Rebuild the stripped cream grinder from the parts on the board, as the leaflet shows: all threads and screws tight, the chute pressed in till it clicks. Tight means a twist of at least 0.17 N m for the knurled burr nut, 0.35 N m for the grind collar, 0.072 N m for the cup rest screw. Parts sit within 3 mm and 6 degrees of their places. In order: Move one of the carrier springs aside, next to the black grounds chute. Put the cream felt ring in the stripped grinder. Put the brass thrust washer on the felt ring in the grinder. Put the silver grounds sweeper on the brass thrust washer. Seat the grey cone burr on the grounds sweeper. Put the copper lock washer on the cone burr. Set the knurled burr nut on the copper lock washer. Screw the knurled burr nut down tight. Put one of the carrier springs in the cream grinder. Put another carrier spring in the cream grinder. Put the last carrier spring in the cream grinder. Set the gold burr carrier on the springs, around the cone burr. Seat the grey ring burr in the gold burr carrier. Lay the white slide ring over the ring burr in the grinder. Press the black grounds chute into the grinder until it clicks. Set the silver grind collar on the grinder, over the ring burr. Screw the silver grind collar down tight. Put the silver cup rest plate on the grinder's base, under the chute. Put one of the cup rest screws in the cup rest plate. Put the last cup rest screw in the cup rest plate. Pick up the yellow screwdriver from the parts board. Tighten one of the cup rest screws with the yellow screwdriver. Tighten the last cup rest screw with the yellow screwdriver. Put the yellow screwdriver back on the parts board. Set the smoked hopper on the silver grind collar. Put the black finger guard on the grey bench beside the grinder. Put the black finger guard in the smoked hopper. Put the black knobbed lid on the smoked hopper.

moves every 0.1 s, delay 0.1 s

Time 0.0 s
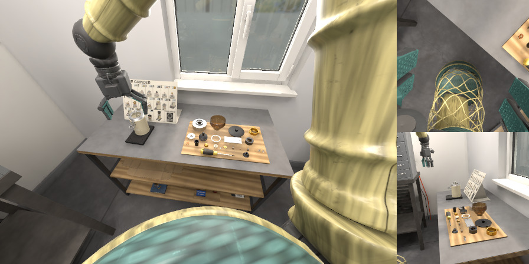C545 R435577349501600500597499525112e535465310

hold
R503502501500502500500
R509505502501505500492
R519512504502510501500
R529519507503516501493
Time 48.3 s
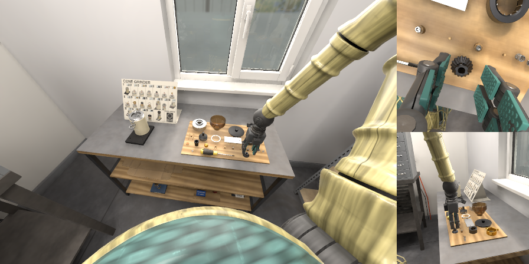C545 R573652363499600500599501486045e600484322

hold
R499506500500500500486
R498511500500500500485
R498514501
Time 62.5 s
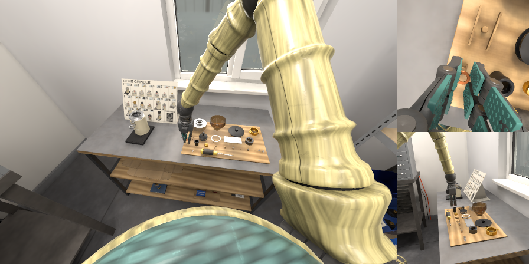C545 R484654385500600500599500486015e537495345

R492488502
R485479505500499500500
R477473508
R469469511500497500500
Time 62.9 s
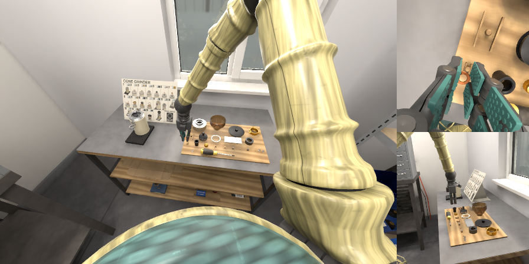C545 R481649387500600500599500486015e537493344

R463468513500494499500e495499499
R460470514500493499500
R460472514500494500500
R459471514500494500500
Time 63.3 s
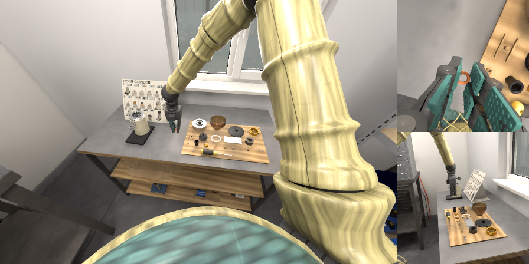C545 R466636392501600500600499493015e534492342

R458471514500494500500
R458472515500494500500
R458474515500493500500e484511505
R457476515500493501500e482514506
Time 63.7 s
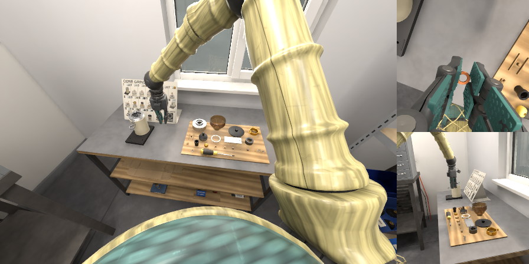C545 R448623399501600500600499502015e527494342

R457478516500493501500e477515505
R455482516500494500500e471518505
R453486517500494500500e467522505
R452492517500494500500e464527505
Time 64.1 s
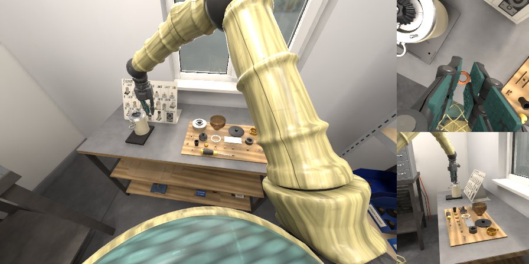C545 R429613406501600499599499513015e517501345

R453497517501494500500e463532505
R457504515501495500500
R464509512501496501500
R478512508
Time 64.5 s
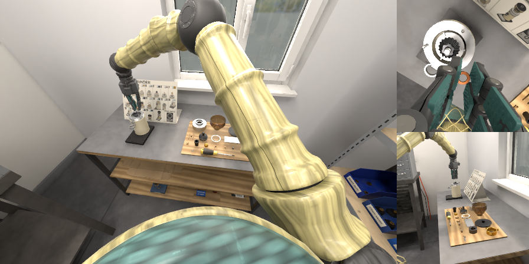C545 R407612414502600499598499522015e498518348

R491512504501499500500
R498508502
hold
hold
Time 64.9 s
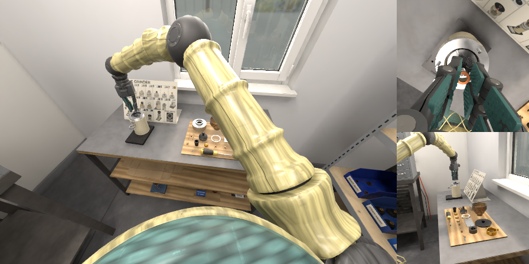C545 R403616416501600500597499523015e495521348

hold
R500502500
R500504500
R500506499
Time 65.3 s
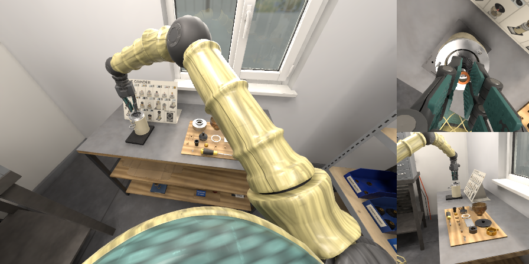C545 R403616416501600500597499523015e495522348

R500505499500501501500
R500504499500508501500
R500503500500515500500
R499502500500518500500
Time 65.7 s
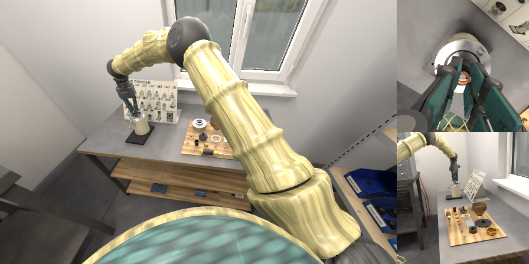C545 R403618415500600500598500518015e495522348

R500502500500518500500
R500502500500518500500e497499498
R500502500500517500500
R500502500500511500500
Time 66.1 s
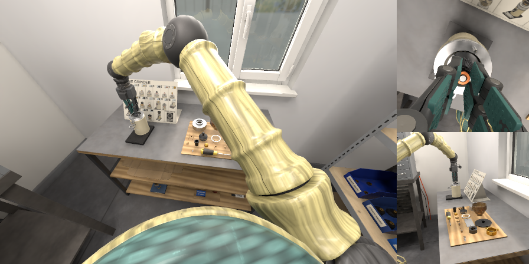C545 R403620416501600500600499491015e492521347

R500503499
hold
hold
hold
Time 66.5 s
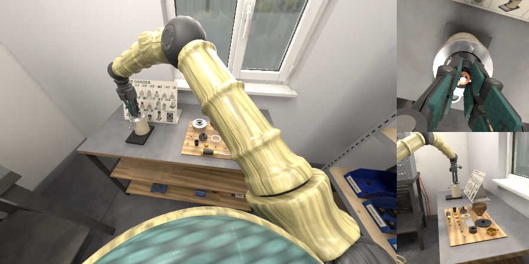C545 R403621415501600500598499482015e492521346

R500500500500500500511
hold
hold
hold
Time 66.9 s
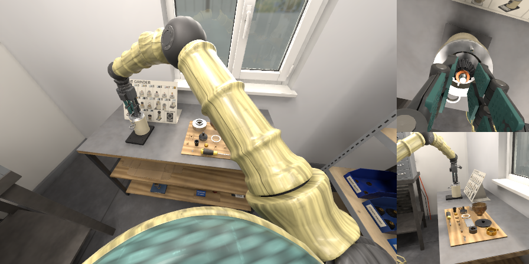C545 R403621415501600500598499482026e492521346

R500496499
R500490499
R506482498
R517476495
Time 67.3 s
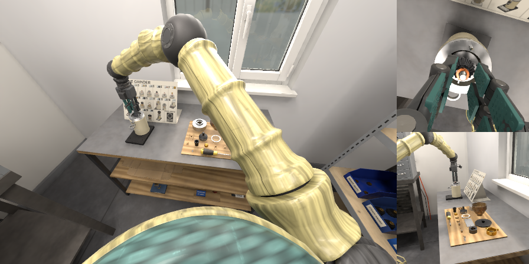C545 R403618415501600500598499482026e492520346

R531481491500500500503
R543496487500499500500e536469499
R549510485e540473501
R550515485e538476500
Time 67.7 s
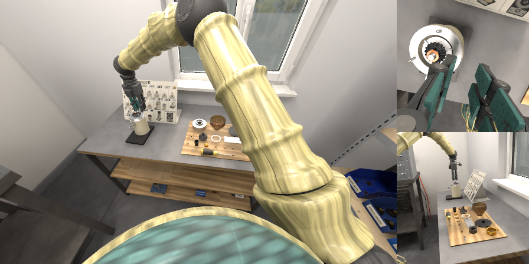C545 R420615410501600500598500483029e507505344

R549515485499500500504e536479499
R550515484499499500500e534481498
R551515484e534483497
R551515485e533485497
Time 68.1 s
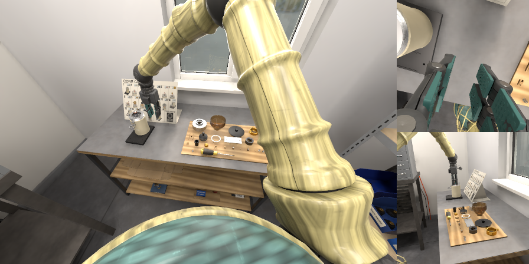C545 R439621404500600500599500483033e519498343

R550515485500499499505e532487498
R549514485
R550515485
R550515485
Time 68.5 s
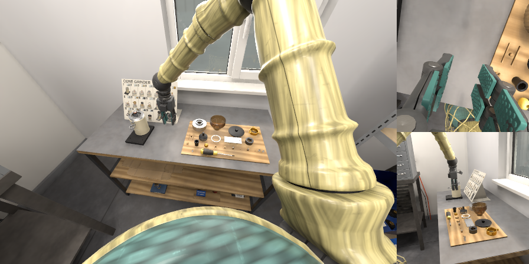C545 R464628397500600500599500484038e536490341

R550515484500499500504e531492497
R550515485e532494497
R550515485e529495496
R549515485
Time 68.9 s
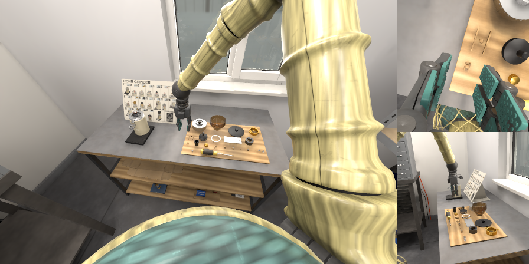C545 R483634390500600501599501485042e546488340

R548516485499499500504
R547519485
R543523487500500499500e516502501
R535526490
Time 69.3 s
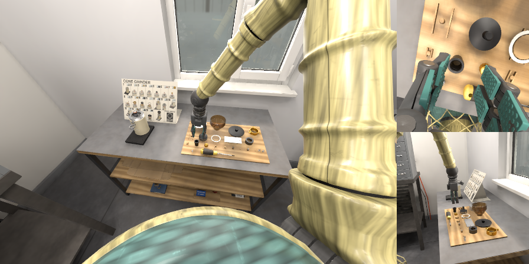C545 R506643383499600500599501486046e559486338

R525524492
R515517495
R508510497
hold
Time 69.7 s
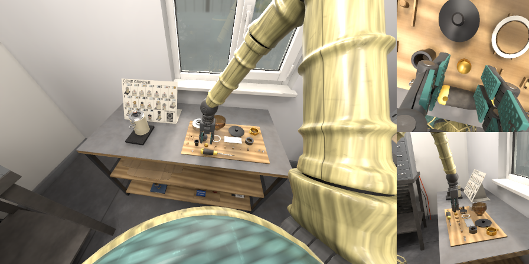C545 R514651381500600500599500486046e560489340

hold
R499500500
hold
R499503500500500500494
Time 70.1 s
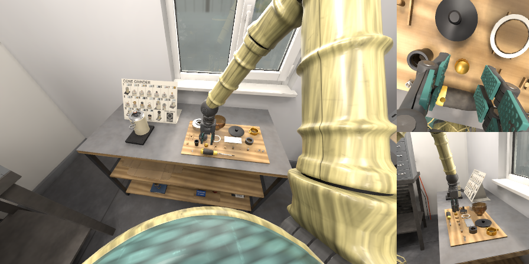C545 R514651381500600500599500486046e560489341

R499507500
R499512501500500500492
R499514501
R499515500
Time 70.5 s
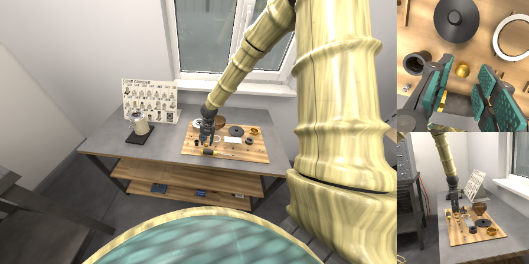C545 R514656381500600500599500486037e557492343

R500514499
R500511500
R500507500
R500503500
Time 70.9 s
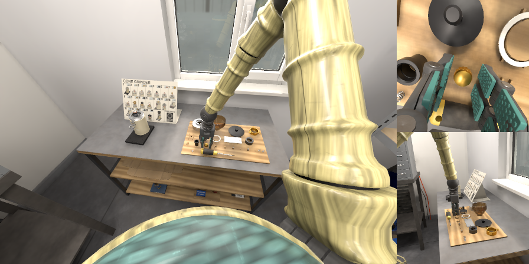C545 R514661381500600500599500486037e554494346

hold
R500499500500500500480
hold
hold
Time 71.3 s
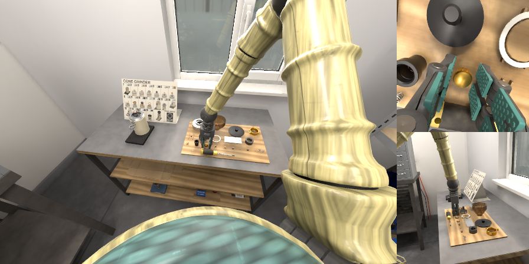C545 R514661381500600500599500486022e554495346

hold
hold
R499496500
R499492499e507496497
R500487499
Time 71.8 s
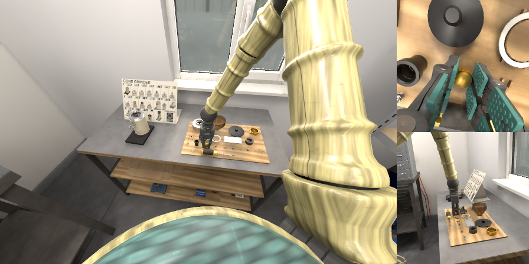C545 R514659381500600500599500486022e555494345

R501485500
R500486500
R499490499
R499495499
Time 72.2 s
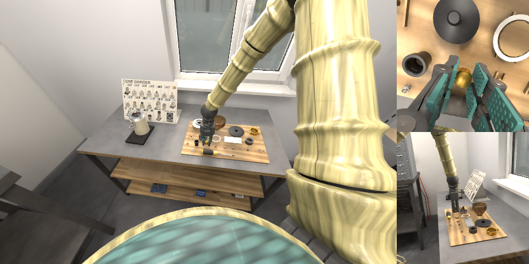C545 R514654381500600500599500486022e558491342

hold
hold
R498493501
R494485502
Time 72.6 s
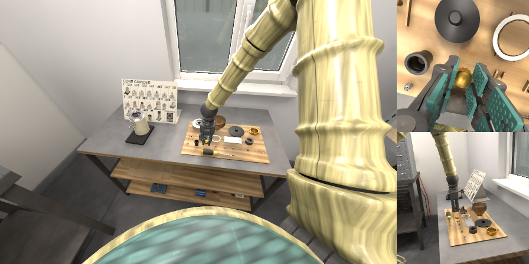C545 R514653381500600500599500486022e558491342

R486474504500499500500
R477467506500495500500e507490490
R468467509500477500500e515499498
R460470512500456500500e521511508
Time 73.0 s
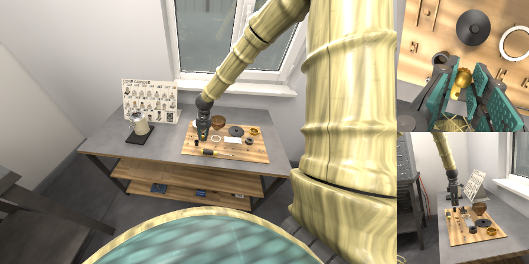C545 R506642383500600500600500494022e560487339

R455476514500447500500e517521517
R452479515501445500500e510525521
R450481515501445500500e503527522
R449481515500445500500e496528522
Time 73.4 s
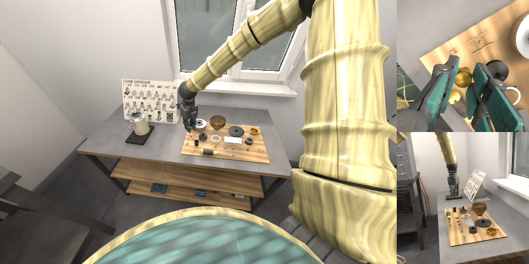C545 R486631389500600500575500566022e567494344

R450481515500445501500e491528522
R450481515500446501500e487527521
R451481515501447501500e482527519
R452482514501447501500e478526517
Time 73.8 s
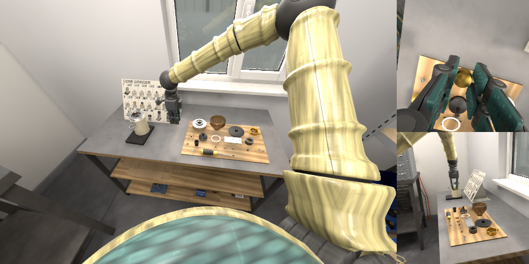C545 R465623396500600499503501600022e563506354

R453483514501447500500e475525516
R454484513501448500500e472524514
R455486513500448501500e471524512
R458488512500449500500e471525511
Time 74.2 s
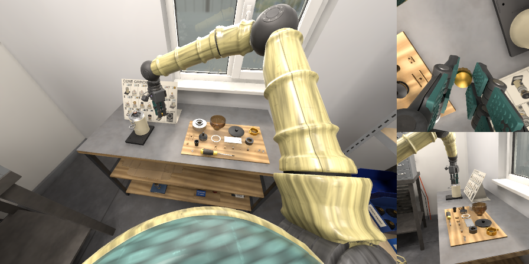C545 R445615403500600499430501572022e552517361

R457489513501451500500
R453491514501453501500
R450493514501454500500e455524503
R451497514501453500500e453527502
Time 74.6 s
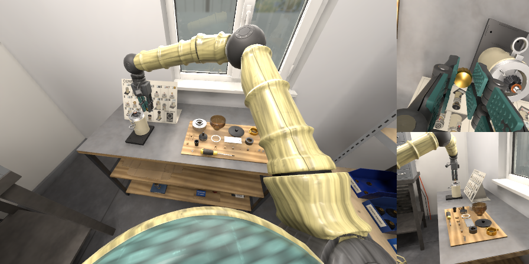C545 R425611409501600498400501507022e536527364

R454501513501454500500e457532501
R459505512501457501500e459532500
R467509510501465501500e465525497
R480512506501482500500e478516497
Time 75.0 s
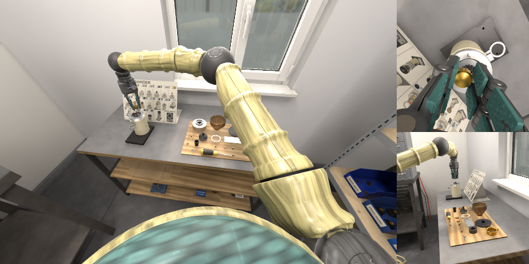C545 R405612415501600498420500440022e513543365

R491511502502495500500
R498506500
R500501500
hold
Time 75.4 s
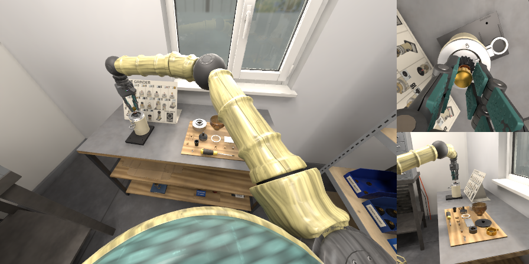C545 R402615416501600500423501436022e510545364

hold
R500502499
R499504498499501500500
R499504499499507500500
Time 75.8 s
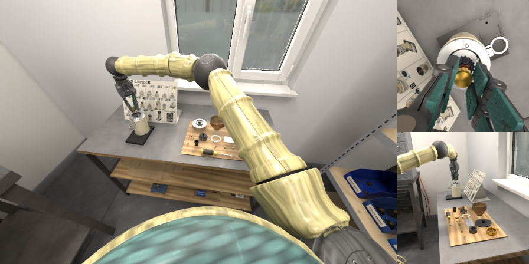C545 R402616415501600500422501437022e510546365

R499503500500515500500
R500502500500518500500
R501502499500518500500
R501502500500518500500
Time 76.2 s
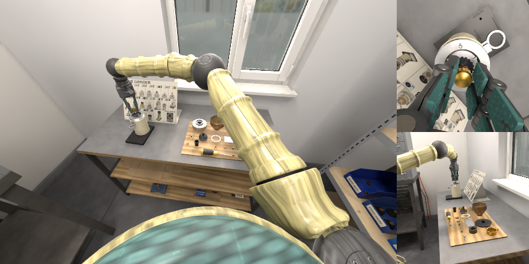C545 R402617415501600499411501454022e510545364

R500502500500518500500e501501500
R500502500500511500500
hold
hold
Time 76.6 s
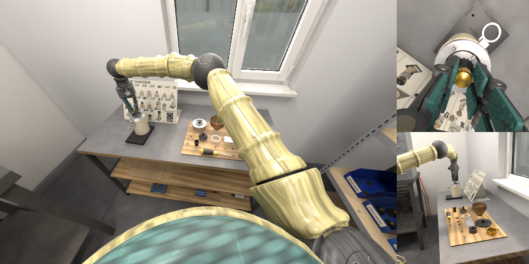C545 R402618415501600499404501473022e510545364

R500500500501500500492
hold
R500500500500504500500
R500500500500521500500e497490496
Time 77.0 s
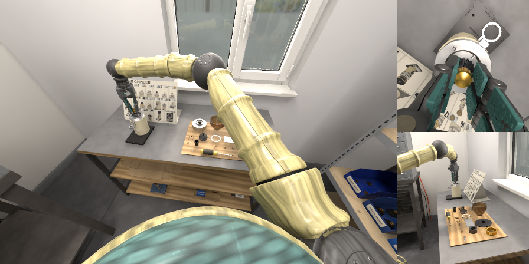C545 R402618415501600500403501474021e510545364

R500500499500540500500
R500500499500550500500
R500500499500554500500e495489495
R500500499500554500500
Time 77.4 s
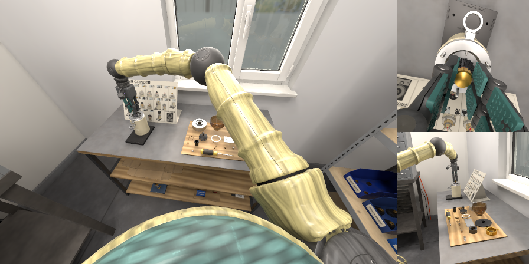C545 R402618415501600499406501533021e508540362

R500500499500554499500e494490494
R500500499500554499500
R500500499500554499500e494491494
R500500499500553499500
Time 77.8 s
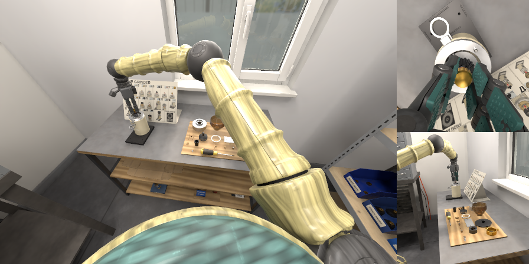C545 R402618415500600499459501591021e506535360

R500500499500553500500
R500500499500553499500e492489491
R500500499500554499500
R500500499500554500500
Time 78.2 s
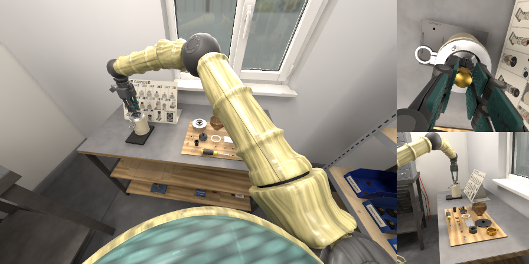C545 R402618415501600499538500593021e503531357

R499500499500554500500e490489491
R499500499500554499500
R499500499500555499500
R499500498500556500500e488490489
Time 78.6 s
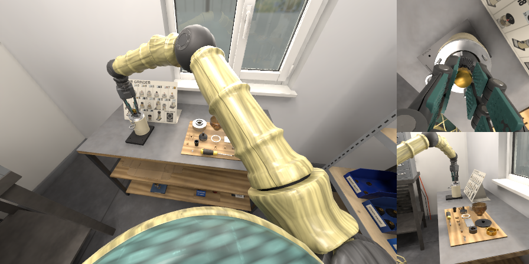C545 R402619415501600499593500536021e498526352

R499500498500556500500
R499500499500556500500
R499500498500556499500e486492487
R499500498500557500500
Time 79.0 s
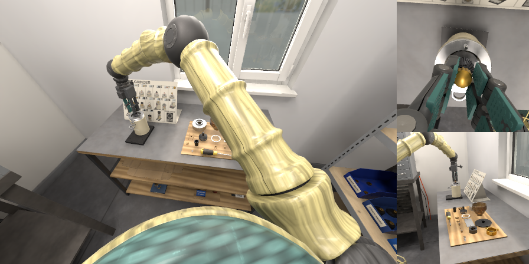C545 R403619416501600500583499445021e492520346

R499500498500556500500
R499500499500556500500
R499500498500556500500e484495486
R499500498500550500500
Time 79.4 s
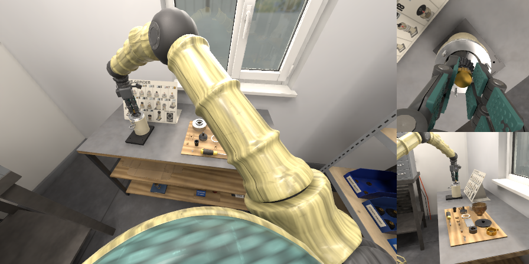C545 R403619416501600500524499403021e486518341

R499500499500528500500
hold
R499500499500501500500
hold
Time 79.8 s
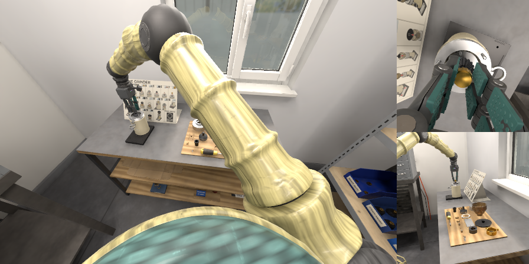C545 R403618415501600500488500401021e483516337

hold
R498500499500499500510
hold
R499499499
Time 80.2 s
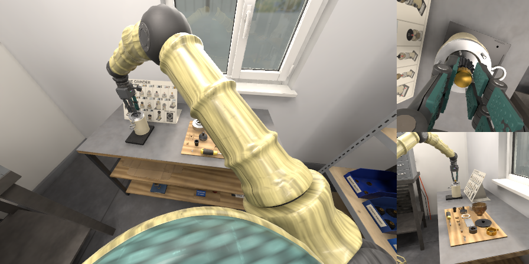C545 R402618415501600500488500401029e482516337

hold
R501499500500493500500
R501500500500472500500
R501500501500452500500e516505515
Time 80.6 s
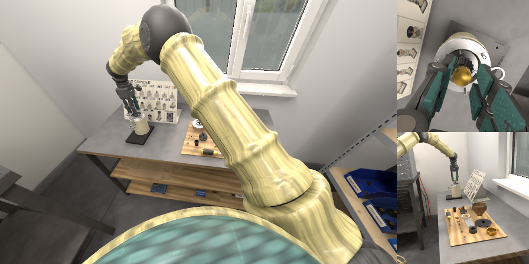C545 R402618415501600500497500400031e483516337

R501500501500445500500
R501500501500444500500
R500500499500444500500e516508516
R499499499500444500500
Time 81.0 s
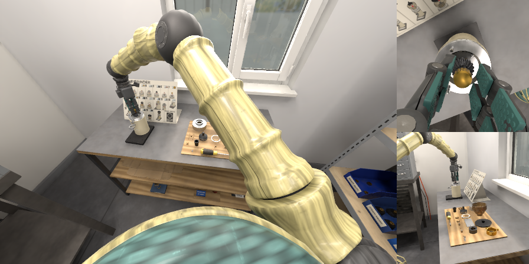C545 R403618415501600500579499438031e491520345

R501500500499444500500
R501500500499444500500e513512514
R500500500500444500500
R500500500500444500500e512512513
